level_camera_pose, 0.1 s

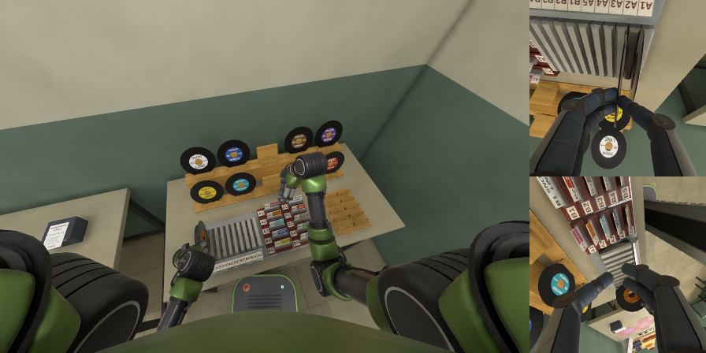R 72 651 340, -27 93 -26, 10 -24 -97, 12, tips 0 -15 145, 12 14 147, -12 14 147. L -266 753 168, -3 86 50, -97 9 -22, 0, tips 0 7 145, 12 -7 146, -12 -7 146. Base. Camera 975, 0 83 56, 100 0 0
R518663335473593474510476403012t500500500i500500500m500500500 L433688292497586550403509478000t500500500i500500500m500500500 B500500500

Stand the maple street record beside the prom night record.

R518663335473593474510476403011t500501500 L434695292t500486493i500511495m500512494
